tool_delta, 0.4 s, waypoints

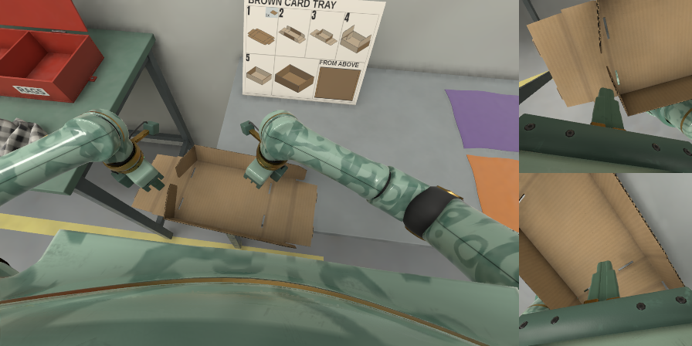R -3 538 255, -22 98 3, 58 11 80, 0. L -259 522 233, 10 100 -1, 76 -8 -64, 0. Base. Head 7 63. Camera 1399, 0 89 45, 100 0 0

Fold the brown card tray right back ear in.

R478595480493492554500 L552546509490509554501 B500500500
